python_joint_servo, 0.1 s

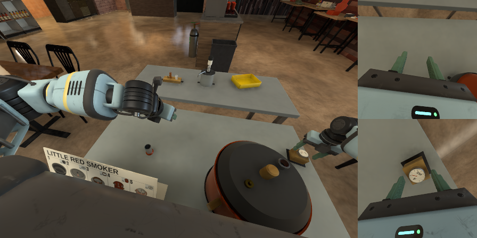R joints 89 49 -73 44 80 -76 -160, 571 -546 69, 0 -1 -100, -44 -90 1, 69. L joints 111 44 -89 126 -126 77 71, 505 131 266, 55 -15 -82, -26 -97 0, 52. Torso joints 422. Base. Head 12 49. Camera 182 16 627, 64 14 -75, 21 -98 0
right.servo_j([1.557, 0.848, -1.279, 0.760, 1.399, -1.325, -2.796])
right.gripper.move(0.069)
left.servo_j([1.938, 0.773, -1.556, 2.207, -2.203, 1.346, 1.241])
left.gripper.move(0.052)
torso.move(0.422)
base.move(0.000, 0.000, 0.000)
head.move(0.209, 0.855)

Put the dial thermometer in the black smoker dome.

right.servo_j([1.545, 0.835, -1.276, 0.736, 1.398, -1.308, -2.808])
